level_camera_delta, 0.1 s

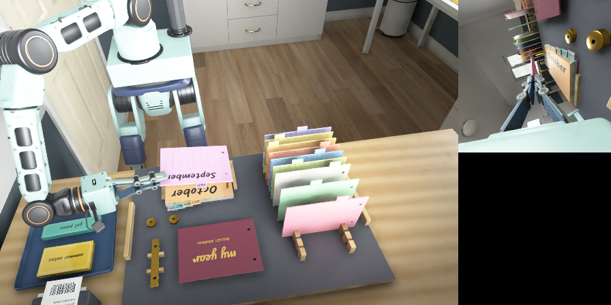R -210 629 518, 92 11 37, -12 99 -1, 3. Base. Camera 745, -3 72 69, 100 5 0

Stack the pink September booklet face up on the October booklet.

R500503500499501499497 B500500500
